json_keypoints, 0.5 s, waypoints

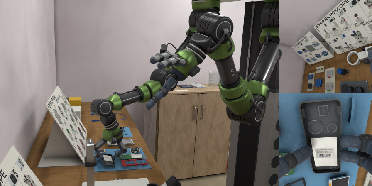R 640 -135 15, 18 -5 -98, 96 -22 19, 36, tips 0 -27 129, 12 27 130, -12 27 130. L 702 348 432, 90 24 -37, -19 -55 -81, 126, tips 0 75 145, 12 -74 147, -12 -74 147. Base. Camera 1050 942 557, -45 -87 -21, -89 45 3
{"right": {"points": [618.1, -128.9, 132.7, 613.1, -129.1, 9.6, 666.9, -141.7, 20.3], "thumb": [0.0, -26.6, 128.6], "index": [11.5, 27.0, 130.0], "middle": [-11.5, 26.6, 129.9]}, "left": {"points": [594.9, 319.4, 476.8, 688.5, 308.2, 372.6, 716.5, 388.2, 491.6], "thumb": [0.0, 75.2, 145.4], "index": [11.5, -74.1, 146.5], "middle": [-11.5, -74.1, 146.5]}, "base": [0.0, 0.0, 0.000]}

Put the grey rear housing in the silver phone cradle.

{"right": {"points": [617.5, -129.3, 142.7, 620.4, -131.3, 21.0, 659.9, -140.4, 29.1], "thumb": [0.0, -21.6, 126.6], "index": [11.5, 22.9, 129.2], "middle": [-11.5, 23.1, 129.4]}, "left": {"points": [594.8, 319.1, 476.2, 689.3, 307.9, 372.9, 716.2, 387.8, 492.1]}, "base": [0.4, -0.2, 0.000]}
